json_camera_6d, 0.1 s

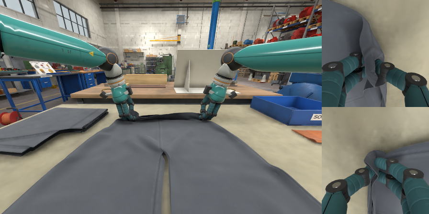R 184 37 497, -22 82 53, 8 56 -83, 0, tips 0 -7 146, 12 6 148, -12 5 147. L -126 40 494, 21 83 52, 10 -55 83, 0, tips 0 2 141, 12 -8 145, -12 -8 145. Base. Head 0 20. Camera 235, 0 -94 -34
{"right": {"position": [0.184, 0.037, 0.497], "rotation": [0.973, 0.135, 0.188, 0.082, 0.558, -0.826], "gripper": 0.000, "thumb": [0.000, -0.007, 0.146], "index": [0.012, 0.006, 0.148], "middle": [-0.012, 0.005, 0.147]}, "left": {"position": [-0.126, 0.040, 0.494], "rotation": [-0.974, 0.120, 0.193, 0.097, -0.548, 0.831], "gripper": 0.000, "thumb": [0.000, 0.002, 0.141], "index": [0.012, -0.008, 0.145], "middle": [-0.012, -0.008, 0.145]}, "base": [0.000, 0.000, 0.000], "head": [0.001, 0.349]}

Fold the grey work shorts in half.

{"right": {"position": [0.185, 0.031, 0.498], "rotation": [0.974, 0.126, 0.190, 0.083, 0.578, -0.812], "gripper": 0.000, "thumb": [0.000, 0.027, 0.124], "index": [0.012, -0.021, 0.132], "middle": [-0.012, -0.019, 0.132]}, "left": {"position": [-0.126, 0.034, 0.493], "rotation": [-0.974, 0.116, 0.195, 0.097, -0.565, 0.819], "gripper": 0.000, "thumb": [0.000, -0.018, 0.128], "index": [0.012, 0.011, 0.135], "middle": [-0.012, 0.012, 0.135]}, "base": [0.000, 0.000, 0.000], "head": [0.001, 0.348]}
